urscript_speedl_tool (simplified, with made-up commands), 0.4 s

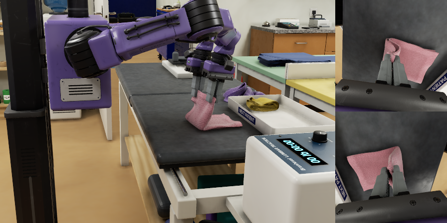R 154 331 1305, -17 98 0, -92 -16 -35, 13. L 107 334 1389, -13 98 -12, 92 17 36, 7. Base. Camera 439, 0 28 96, 100 -1 0

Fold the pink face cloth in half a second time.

right: speedl(in_tool([-0.003, -0.022, -0.017, -0.03, 0.00, 0.00]), a=5)
right: rq_move(236)
left: speedl(in_tool([0.000, 0.028, -0.015, 0.01, 0.01, 0.00]), a=5)
left: rq_move(243)
set_base([0.000, 0.000, 0.000])
